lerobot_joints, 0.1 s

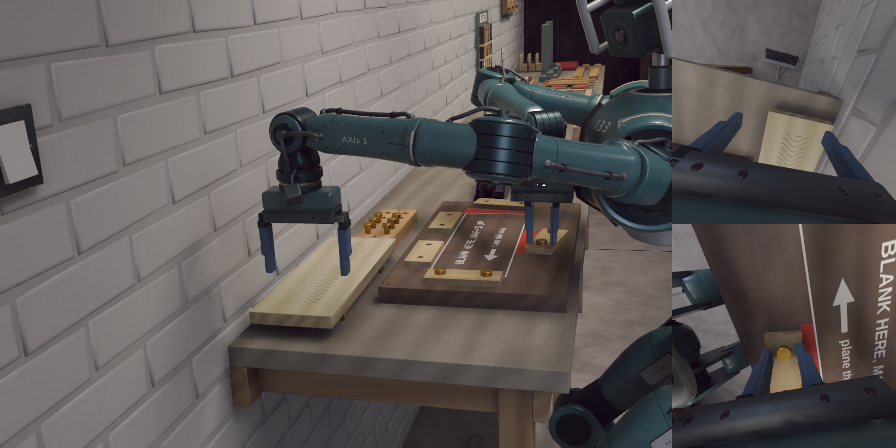R joints 104 12 -91 131 -79 83 29, 227 -5 57, 1 -2 -100, 100 -1 1, 32. L joints 115 49 -113 64 107 -93 -78, 546 407 126, 0 -1 -100, 100 0 0, 110. Torso joints 253. Base. Camera 114 1540 523, 31 -91 -27, -95 -30 -6
{"right_j1.pos": 104.1, "right_j2.pos": 11.8, "right_j3.pos": -91.5, "right_j4.pos": 131.2, "right_j5.pos": -78.9, "right_j6.pos": 83.3, "right_j7.pos": 28.9, "right_grip.pos": 29, "left_j1.pos": 114.8, "left_j2.pos": 49.3, "left_j3.pos": -113.4, "left_j4.pos": 64.0, "left_j5.pos": 106.7, "left_j6.pos": -93.3, "left_j7.pos": -78.0, "left_grip.pos": 100, "t1.pos": 252.9, "forward.pos": 0.0, "left.pos": 0.0, "turn_left.pos": 0.0}

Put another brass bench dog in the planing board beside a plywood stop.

{"right_j1.pos": 106.0, "right_j2.pos": 14.2, "right_j3.pos": -88.0, "right_j4.pos": 129.8, "right_j5.pos": -74.7, "right_j6.pos": 85.8, "right_j7.pos": 25.7, "right_grip.pos": 29, "left_j1.pos": 114.8, "left_j2.pos": 49.3, "left_j3.pos": -113.4, "left_j4.pos": 64.0, "left_j5.pos": 106.7, "left_j6.pos": -93.3, "left_j7.pos": -78.0, "left_grip.pos": 100, "t1.pos": 252.8, "forward.pos": 0.0, "left.pos": -0.2, "turn_left.pos": 0.0}
